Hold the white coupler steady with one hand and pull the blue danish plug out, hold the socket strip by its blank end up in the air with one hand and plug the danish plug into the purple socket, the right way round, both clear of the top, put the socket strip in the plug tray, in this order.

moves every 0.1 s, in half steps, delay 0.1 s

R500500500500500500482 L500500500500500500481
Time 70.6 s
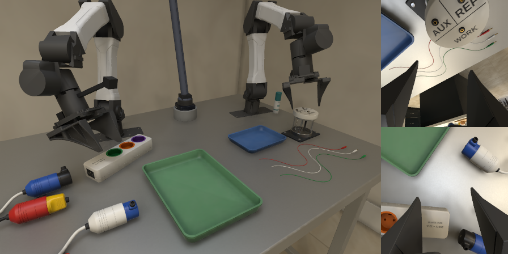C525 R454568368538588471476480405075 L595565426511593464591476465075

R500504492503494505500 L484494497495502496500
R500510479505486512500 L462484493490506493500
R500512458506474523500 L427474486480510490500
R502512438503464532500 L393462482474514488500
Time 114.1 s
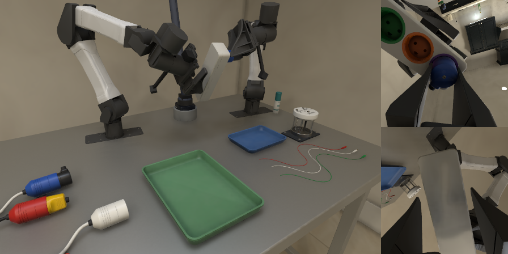C525 R508549442575537555467448579075 L529526432413515454533448421035

R523520501498506499500
R528522504
R531524509498506499500
R533522510
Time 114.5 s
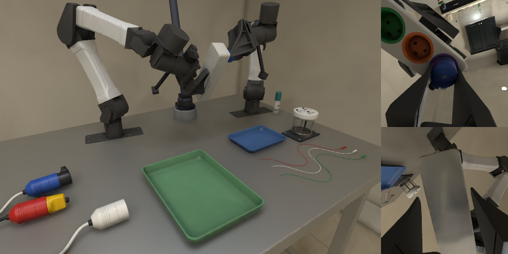C525 R510550443575537555467448579075 L529526432413515454533448421035

R534522512497506497500
R536524513 L490466505
R539526516497506497500
R539528518
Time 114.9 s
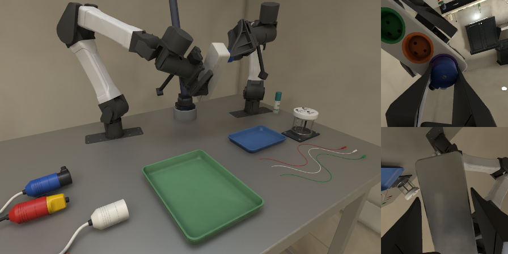C525 R513551445575536555467449580075 L529526432413515454533448421035

R534528519
R526526516498504499500
R519524514499504502500
hold
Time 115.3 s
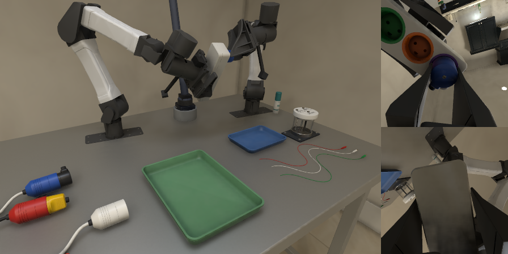C525 R517554449575536555466450580075 L529526432413515454533448421035

R510518503
hold
hold
R504518499499504504460
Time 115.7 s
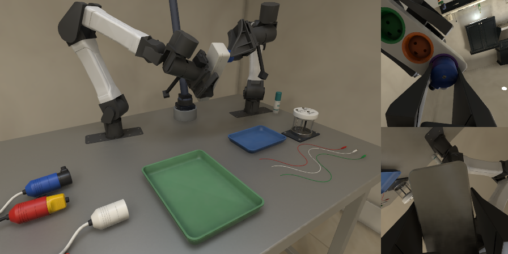C525 R518554449576536555466450580075 L529526432413515454533448421035

R504518499499502504460
R504518501499502504460
R504518501499502504490
R504516501499502504490 L488466505
R505510506501500502490 L483466509482510503500
R505504512502498501500 L475462513482512503500
R506508523503494503500 L459452519477520506500
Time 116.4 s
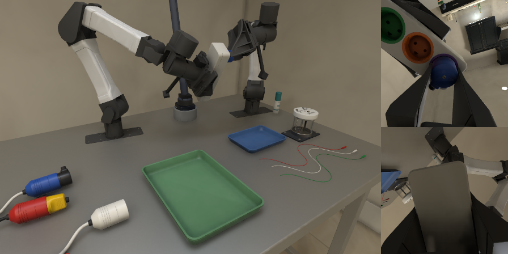C525 R518554449576536554466450580062 L529526432413515454533447421035

R504512535505490506500 L444442525471530508500
R506518543506486508500 L435430531466540511500
R505524554505482510500 L422422537461550513500
R504528562507478511500 L415410546454558515500
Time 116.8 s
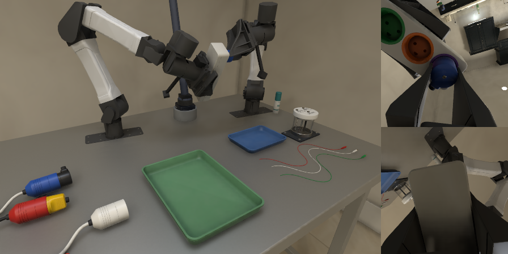C525 R518554450575536555465450580062 L528527432413516453533447422035

R505530566507476512500 L410404550451562517500
R503526568 L409404552451564517500
R500500500500500500500 L500500500500500500500
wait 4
R507492517502492494500 L480484503494514507500
R514482529502484488500 L465470506487526509500
R518482545502476486500 L446456513480540513500
R521484561502470486500 L431442521473552515500
R521488575502464486500 L416432529468562517500
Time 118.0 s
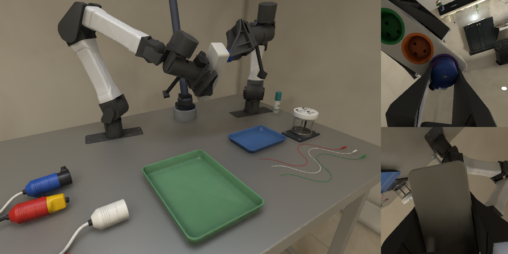C525 R518554450576535555465451580062 L528527432414516452533447422035

R522490586504460487500 L404424536461570520500
R522488592503458484500 L398418540457574518500
R500500500500500500500 L500500500500500500500
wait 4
R510492524502488494500 L475480505492516506500
R517482543502480488500 L455462510483530509500
R521482561502472486500 L436446518475544513500
R523486578502464486500 L417432527466556517500
R522488592504458487500 L404424534461566518500
R524490601504454487500 L396416542456574520500
R500500500500500500500 L500500500500500500500
hold
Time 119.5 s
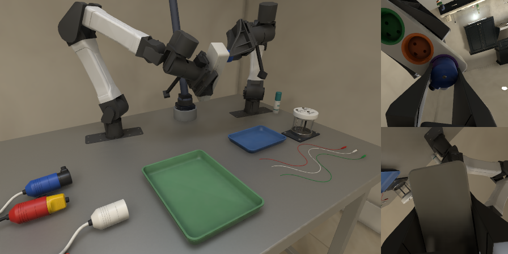C525 R518554450576535555465451580062 L528527432414516452533447422035

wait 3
L494482500493504504500
R501504504501498502513 L494470498488504505500
L494468498
L494468498488504505500
hold
R498502506
R480494503500492500500
R461484499500488500500 L492470498
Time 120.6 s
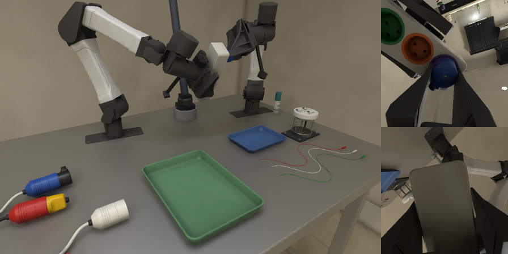C525 R518554450576535555465451580075 L528526432414516452533447422035

R439476488501486502500
R421468478
R417462465499492502500
R416462458497496503500 L497470495490504505500
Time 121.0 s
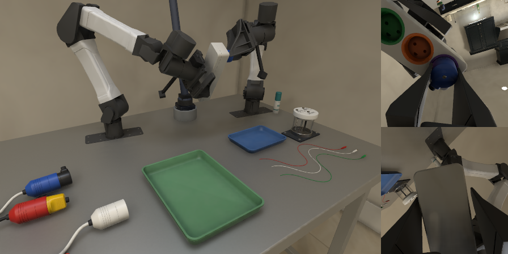C525 R513553447574537556465450579075 L528526432413516452533447422035

R416478452486508512500 L511470483501498502500
R411494450475522522500 L529472467516492503500
R395504452462532530500 L551472447535478502500
R385508445451542539500 L567470437549468504500
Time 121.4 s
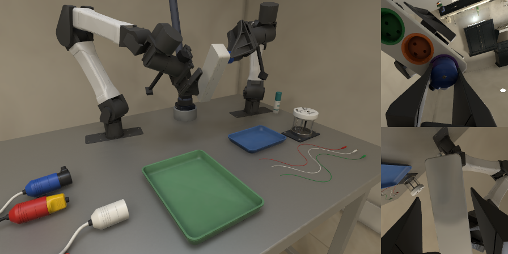C525 R503550439576541551470453583075 L530528430415518451535450421035

R382506433441548543500 L566480434558462507500
R383504423436550548500 L561496437567460512500
R390504415435554549500 L551512436572456511500
R399504411436554552500 L545522434576452512500
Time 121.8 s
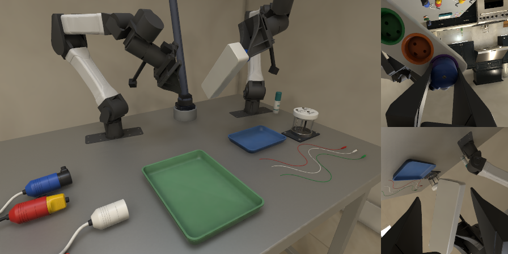C525 R490548432577558525491471595075 L540525419423530443548469418035

R419508407438552554500 L535526433574448510500
R439510403435552556500 L529526431572446509500
R470504397434552547500 L521530429571442507500
R496496394428552537500 L518534426570440504500
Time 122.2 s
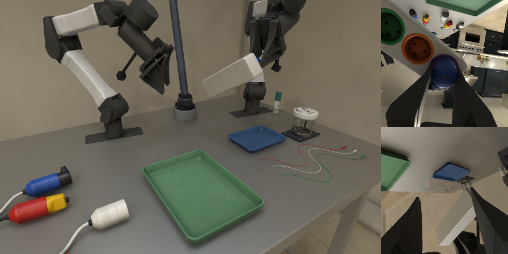C525 R481549423565575493513498599075 L545530408434548442565498424035

R519500395425548528500 L508540425568436502500
R535504396420544522500 L504544424565434499500
R556504398419536513500 L500548425562430496500
R567508401421530508500 L497550428556428494500
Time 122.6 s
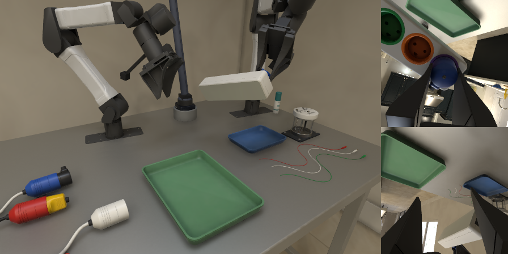C525 R481551412546580461525531592075 L547536395448566445582518445035

R565516409429526506500 L495548434548430492500
R561518416440520505500 L494542442541434489500
R552520432457514504500 L495534453531442488500
R539520447472510504500 L496522463522452490500
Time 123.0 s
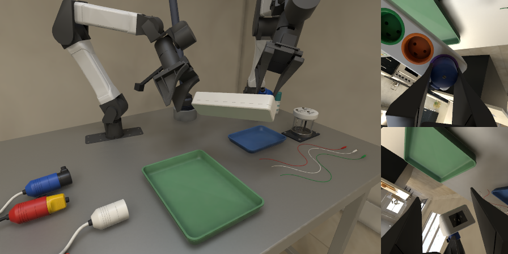C525 R490555401534567434530559575075 L546545383467581451594523475035

R525514464482506503500 L498512479514464494500
hold
hold
hold
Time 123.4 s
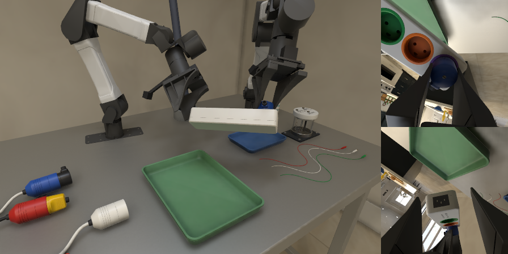C525 R494558396531561427531566568075 L546549379480587454598519493035

hold
R497508489
R500508487
R513506483498500501500
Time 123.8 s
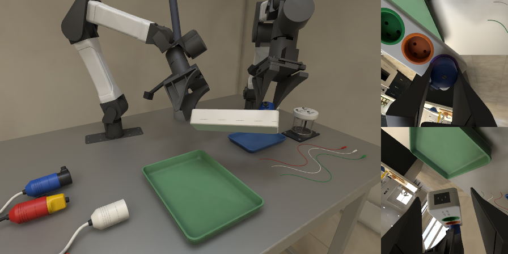C525 R495557395532560426532566568075 L546550380482588455598519497035

R530504476499498498500
R538506465501500498500
R539506460501500498500
R539504461501500498500
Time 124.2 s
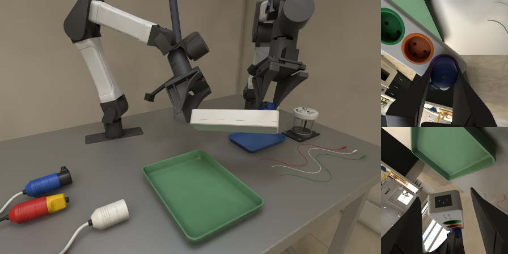C525 R496559392529560426532567567075 L546550380482588455598519497035

R536498465501500496500
R533494474
R528492483500498494500
R526492491
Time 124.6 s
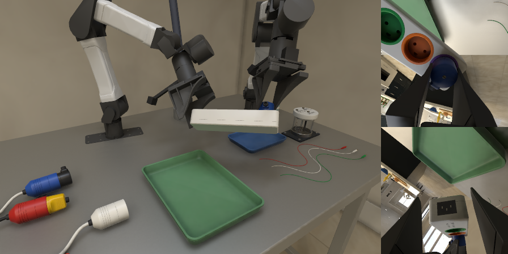C525 R498560388527560425532568566075 L546550380482588455598519497035

hold
hold
R531492493502496494500
R541492489502494492500
R552490486502492492500
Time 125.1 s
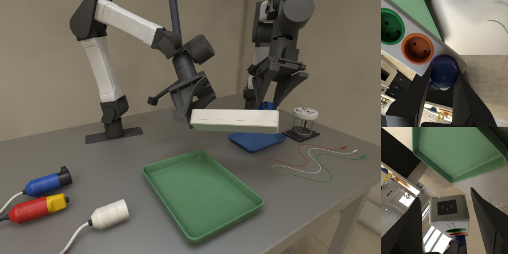C525 R498560388527560425532568566075 L546550380482588455598519497035

R558488482
R565488480
R570488477502494492500
R572488476
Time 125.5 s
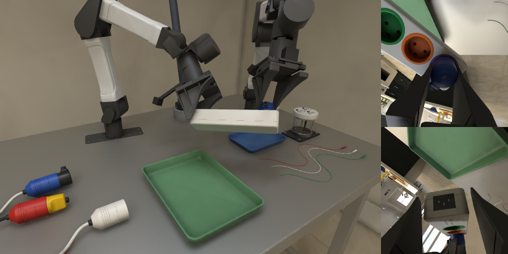C525 R503560386529560426531568567075 L546550380482588455598519497035

R573490474
R566492476503496497500
R554496481502496499500
R540500485504496501500
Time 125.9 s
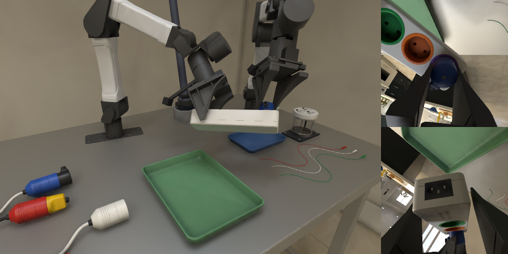C525 R512559383530561426531567567075 L546550380482588455598519497035

hold
hold
hold
R510500495502498501460
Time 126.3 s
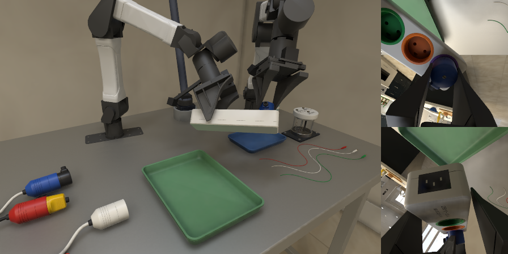C525 R514558382530561426530567568075 L546550380482588455598519497035

R509500497502498501460
R509500497502498501460
R509500497502498501490
R509500497502498501490 L491486489497496503525
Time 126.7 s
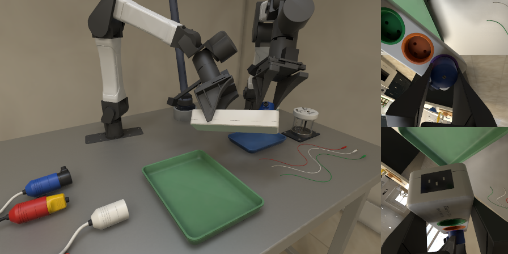C525 R514558382530561427530567568062 L546550380482588456598518497035

R509502497502498501490
L490488491497498503500
hold
R511490493 L493504502
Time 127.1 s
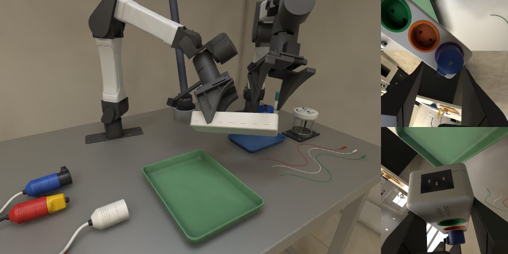C525 R514560383530563428529566569062 L546547379482586453598519497060

R513484491497502495500 L498486514500500500500
R516478490494504492500 L503462530
L507438546498502499500
R516478488495506490500 L511414560
R507482483505514485500 L519402570495502503500
R497490476515524477500 L526400579
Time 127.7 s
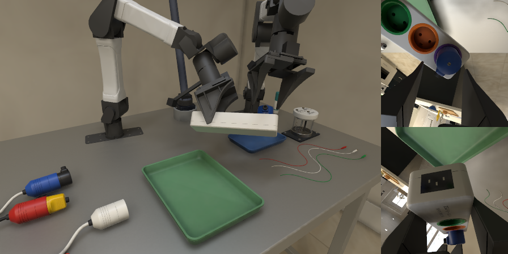C525 R514560383529563428528566569062 L547546381482587455598519498060

R483500466531538467500 L540400589490502505500
R473510457543550461500 L553398595488502505500
R465520456552558457500 L557402594486502504500
R463528462557562455500 L553408589486504504500
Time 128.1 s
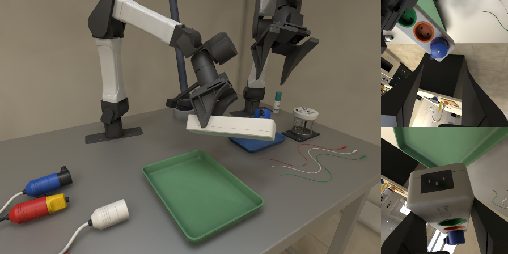C525 R511562379525568431542557571062 L551532389482584448598520497060

R467536469560562453500 L539422579489506503500
R470544476559562455500 L530440567491508503500
R481554480555558456500 L516458551
R491560481546552457500 L507470538
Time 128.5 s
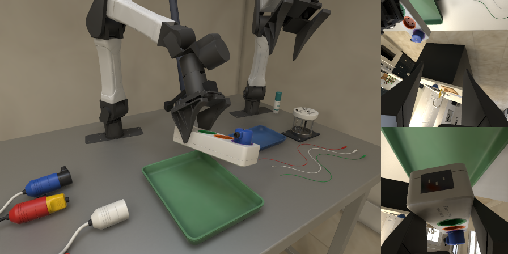C525 R502567372518580443570530565062 L560520398482579441598520497060

R502560486536542463500 L500476527498506501500
R509560492526530470500
R516550496515520477500
R523532494508512481500
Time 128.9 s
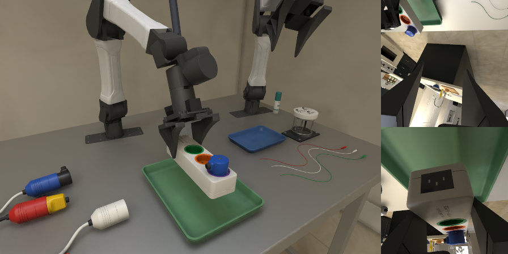C525 R497576370517588456586509551062 L561519401481579442598521496060

hold
hold
R533510474490496484500
R536524471488490486500
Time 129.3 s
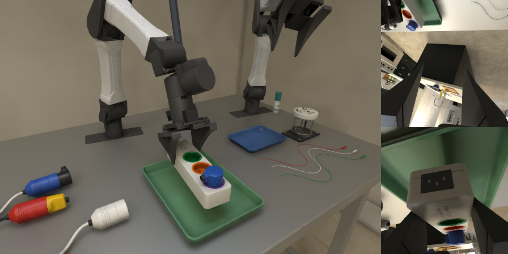C525 R497580372518590460588504548062 L561519401481579442598521496060

R535542473488486486500
R532554476489484488500
R529558481
R526554483492490491500
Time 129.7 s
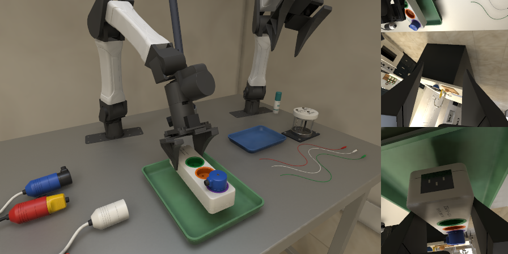C525 R498585371521588458586503550062 L561519401481579442598521496060

R523544486
R521532485494494492500
R518520489
R515520492
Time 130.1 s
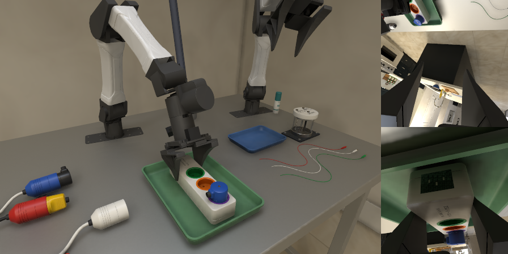C525 R499591371522588458585504553062 L561519401481579442598521496060

hold
hold
R515520492497498495513
hold
hold
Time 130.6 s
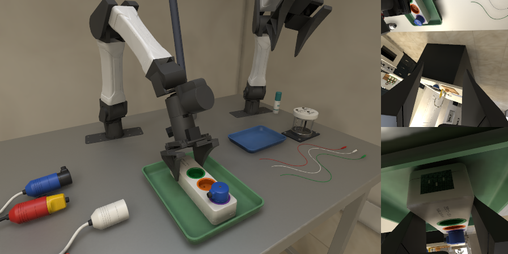C525 R500592370523588458585504553074 L561519401481579442598521496060

R507518498
R500494506
R492454521504500499500
R483414528
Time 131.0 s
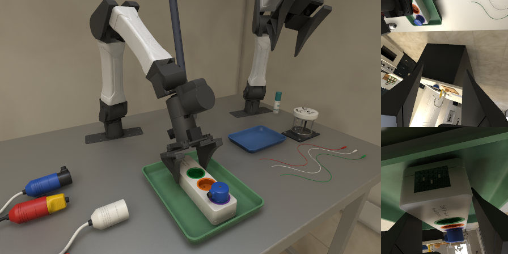C525 R501591369524587456585503553075 L561519401481579442598521496060

R477376535504502501500
R483350530499504498500
R488352528
R481380534
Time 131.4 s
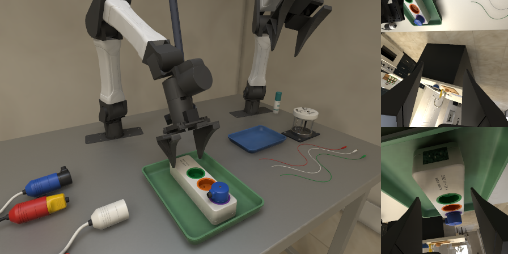C525 R499578371525586456585502553075 L561519401481579442598521496060

R473414536
R471442533
R475460526
hold
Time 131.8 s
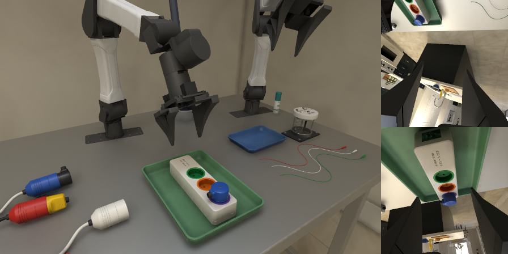C525 R498566374525587457585502553075 L561519401481579442598521496060

hold
hold
hold
hold
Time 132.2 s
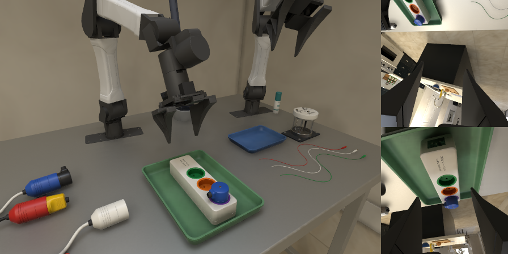C525 R496566376522588459585503553075 L561519401481579442598521496060

hold
hold
hold
hold
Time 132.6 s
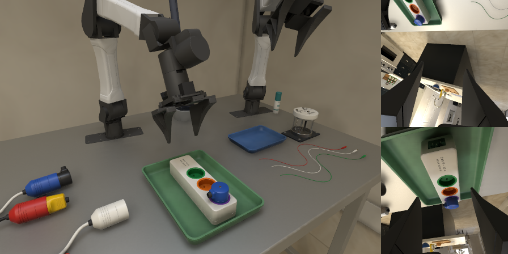C525 R496566376522589459585503553075 L561519401481579442598521496060

hold
hold
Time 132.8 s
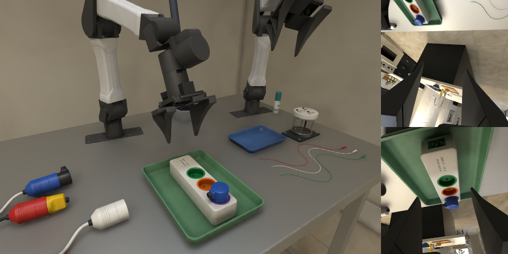C525 R496566376522589459585503553075 L561519401481579442598521496060

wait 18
L497482518
done
